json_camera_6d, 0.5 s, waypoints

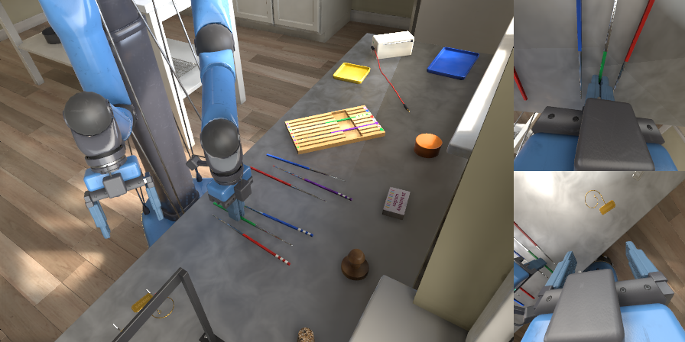R -245 98 737, 20 88 42, -93 31 -21, 94. L -48 97 876, 10 72 69, -60 59 -53, 6. Camera 683, -10 -72 -69
{"right": {"position": [-0.245, 0.098, 0.737], "rotation": [0.319, 0.351, -0.880, -0.927, 0.309, -0.213], "gripper": 0.094}, "left": {"position": [-0.048, 0.097, 0.876], "rotation": [0.791, 0.361, -0.493, -0.603, 0.593, -0.533], "gripper": 0.006}}

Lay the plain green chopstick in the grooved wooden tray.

{"right": {"position": [-0.245, 0.098, 0.738], "rotation": [0.319, 0.351, -0.880, -0.927, 0.309, -0.213], "gripper": 0.094}, "left": {"position": [-0.049, 0.087, 0.869], "rotation": [0.796, 0.360, -0.486, -0.597, 0.596, -0.537], "gripper": 0.000}}
